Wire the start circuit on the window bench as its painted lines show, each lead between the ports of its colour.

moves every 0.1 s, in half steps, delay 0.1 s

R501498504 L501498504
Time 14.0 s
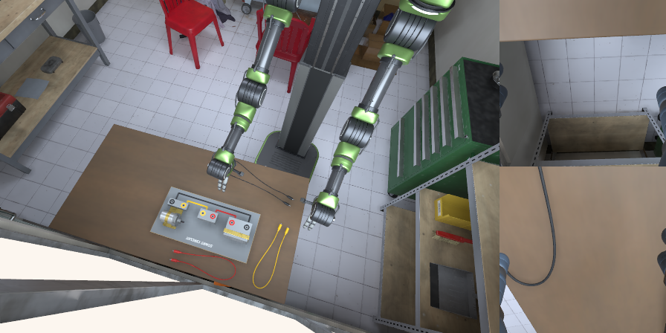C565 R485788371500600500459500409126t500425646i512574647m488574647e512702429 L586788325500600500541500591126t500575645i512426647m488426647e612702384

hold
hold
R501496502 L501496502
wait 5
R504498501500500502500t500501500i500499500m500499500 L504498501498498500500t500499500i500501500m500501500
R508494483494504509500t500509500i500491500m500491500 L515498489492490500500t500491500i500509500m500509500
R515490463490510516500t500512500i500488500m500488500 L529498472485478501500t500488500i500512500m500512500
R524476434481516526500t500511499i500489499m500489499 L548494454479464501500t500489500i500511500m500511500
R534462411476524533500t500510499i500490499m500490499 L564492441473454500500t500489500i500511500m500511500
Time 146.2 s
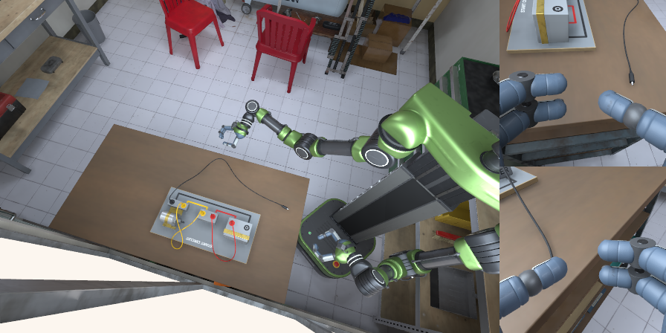C565 R475786420415539465459492591023t500479629i512520631m488520631e582762401 L575764294426554541548498588024t500521629i512480631m488480631e675783270

L442550628476508453500
L444552629470508452500
L447554627467506451500
L451554620463504450500
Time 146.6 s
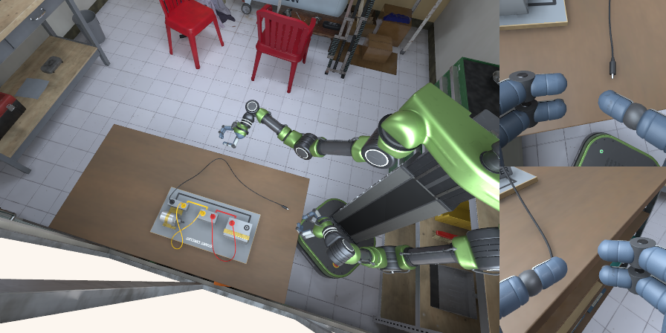C565 R475786420415539465459492591023t500479629i512520631m488520631e582762401 L565774317448579534551496586024t500521629i512480631m488480631e655776278

L456554607461502449500
L465552586461502449500
L474550564465500450500
L485550536470500454500
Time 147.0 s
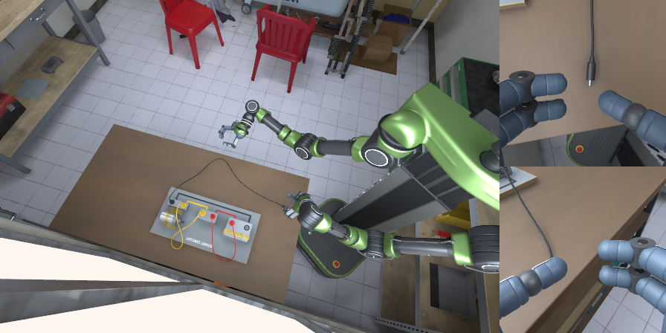C565 R475786421415539465459492591023t500479629i512520631m488520631e582763401 L557785335477597513552500585024t500521629i512480631m488480631e636761292

L494546515477500459500
L501532502488500474500
hold
hold
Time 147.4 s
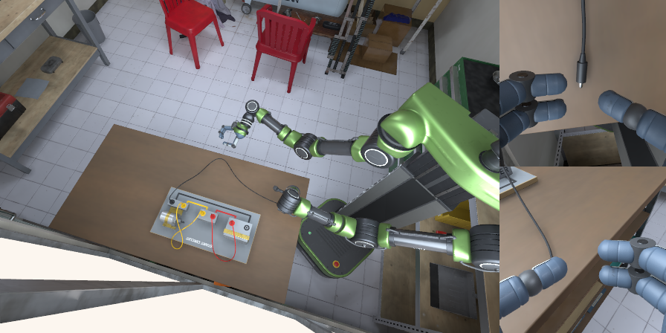C565 R475786420415539465459492591023t500479629i512520631m488520631e582763400 L556793338500600500552500585024t500521629i512480631m488480631e628752296

hold
hold
L502538499500498500500
L502574499
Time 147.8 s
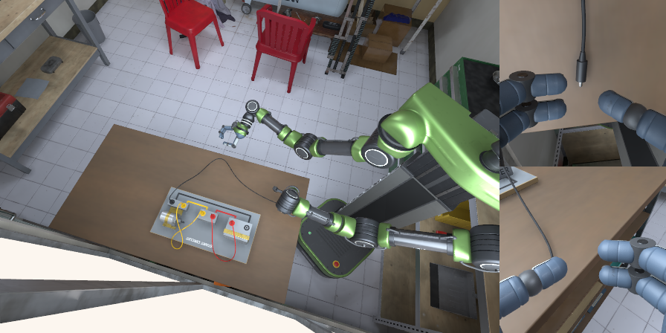C565 R475786420415539465459492591023t500479629i512520631m488520631e582763401 L556793338500600500552500586024t500521629i512480631m488480631e628752296

L502586499
L502568499500498502500
L502546499
L504530499
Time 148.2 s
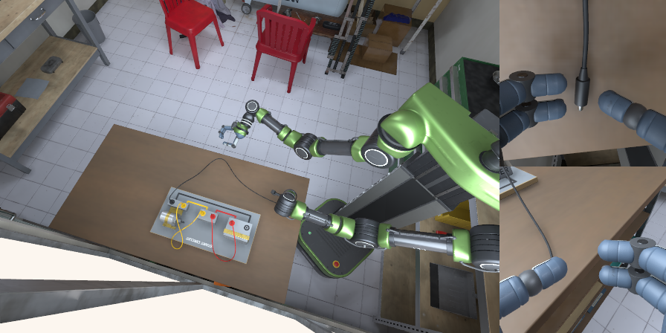C565 R475786420415539465459492591023t500479629i512520631m488520631e582763401 L556807338500600500551500586024t500521629i512480631m488480631e629754295

L504516501
L502510500
L502508499t500501501
Lt500497501i500505500m500504500
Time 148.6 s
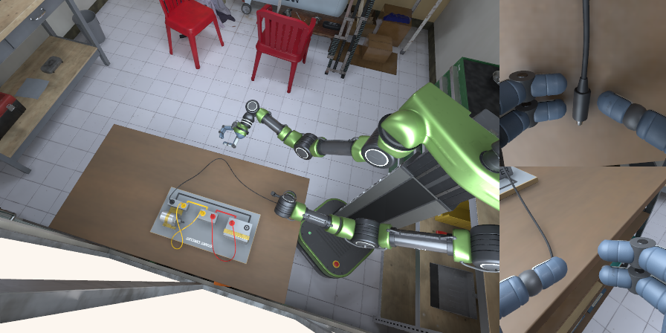C565 R475786420415539465459492591023t500479629i512520631m488520631e582762401 L556810338500600500551500586023t500520628i512480631m488480631e630754295

Lm500505500
Lt500497501i500505500m500505500
Lt500497501i500505500m500505500
Lt500497501i500505500m500505500
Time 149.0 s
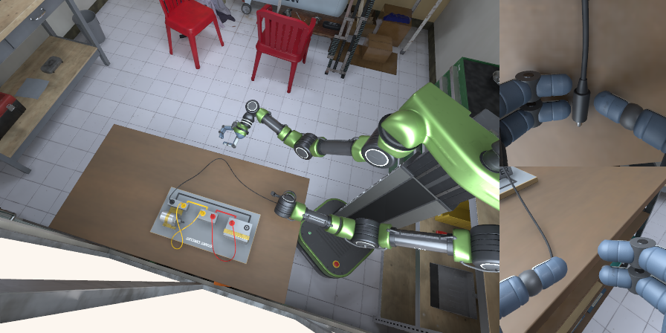C565 R475786421415539465459492591023t500479629i512520631m488520631e582762401 L556810338500600500551500586015t500517628i512485631m488485630e629754295

Lt500497501i500505500m500505500
Lt500497501i500505500m500505500
Lt500502501i500505500m500499500
Lt500499500i500501499m500502499
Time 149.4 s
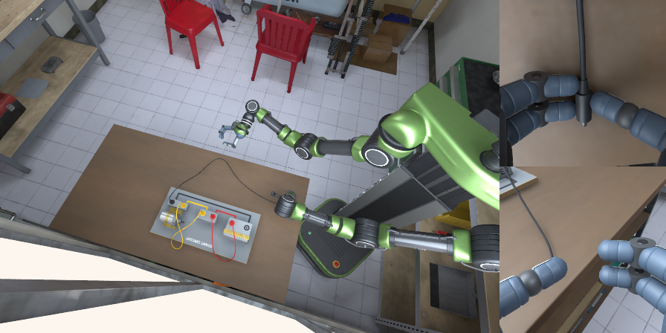C565 R475786420415539465459492591023t500479629i512520631m488520631e582762401 L556810338500600500551500586008t500514628i512490631m488489631e629754295

Lt500494497i500504497m500505497
Lt500489493i500507495m500509495
Lt500488493i500508495m500509495
hold
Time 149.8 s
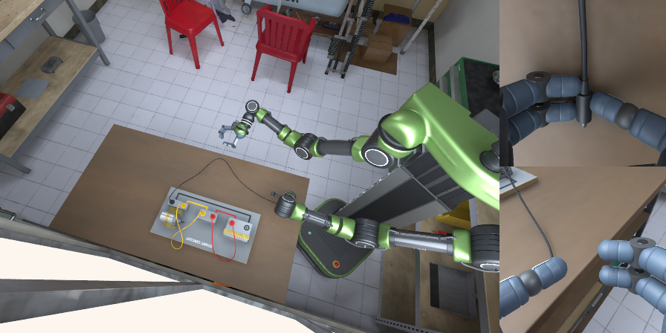C565 R475786420415539465459492591023t500479629i512520631m488520631e582762401 L556810338500600500550500586005t500513627i512491629m488490629e630754295

Lt500490495i500508496m500509496
hold
hold
L504492499
L504480499
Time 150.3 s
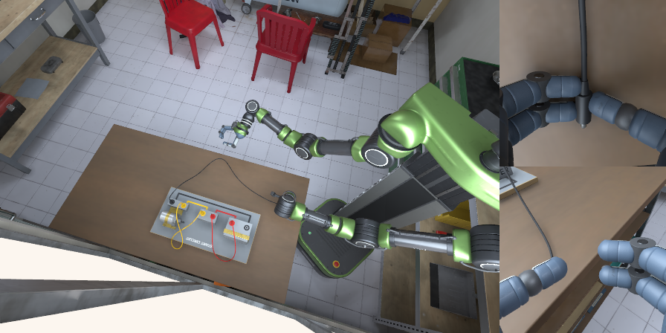C565 R475786420415539465459492591023t500479629i512520631m488520631e582763401 L556810338500600500550500586005t500513627i512491629m488490629e630754295

L504460499502498507500
L502442499504496515500
L503426497508494527500
L500416492511490540500
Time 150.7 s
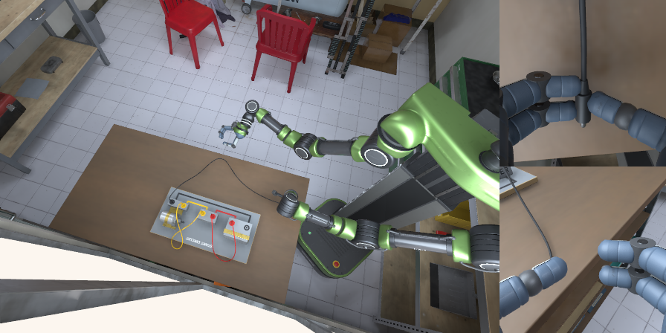C565 R475786420415539465459492591023t500479629i512520631m488520631e582763401 L556801338492600502549502587005t500512627i512491630m488490630e633758294

L488406481513488550500
L476400470515486557500
L463398458517484560500
L452402451517484560500
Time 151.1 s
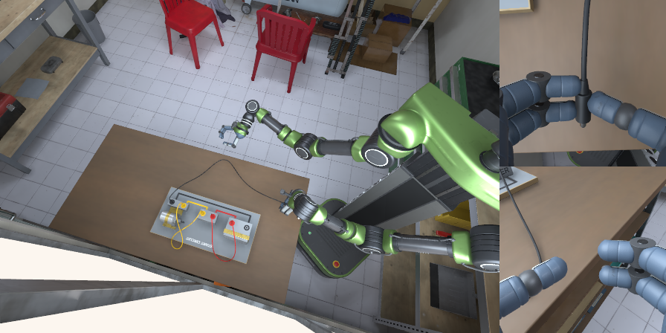C565 R475786420415539465459492591023t500479629i512520631m488520631e582762401 L551783333459591509539509592005t500512627i512491630m488490630e642767289

L443406445514484561500
L437412446514484561500
L430422442512484562500
L421430442512482562500
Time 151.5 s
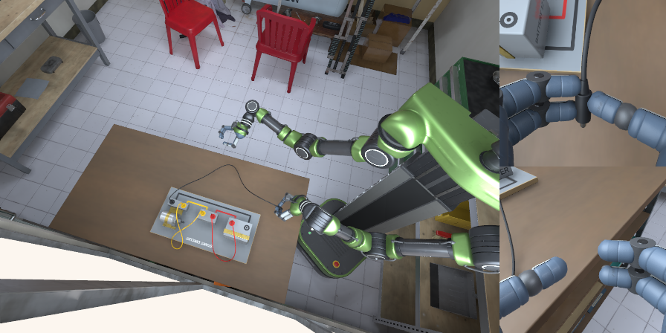C565 R475786420415539465459492591023t500479629i512520631m488520631e582762401 L538767324428568511526512596005t500512627i512491630m488490630e647771284

L409446441512482562500
L401460443512482562500
L394484446510482562500
L395502448510482562500
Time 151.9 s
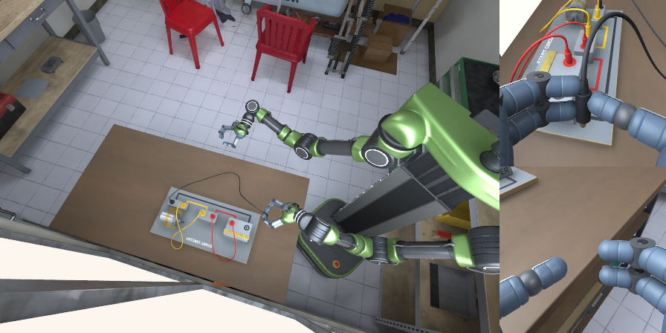C565 R475786420415539465459492591023t500479629i512520631m488520631e582762401 L520758313407536505510512599005t500512627i512491630m488490630e648772281

L415528459507484555500
L442548469507486547500
L471562483506490536500
L490562491504492526500
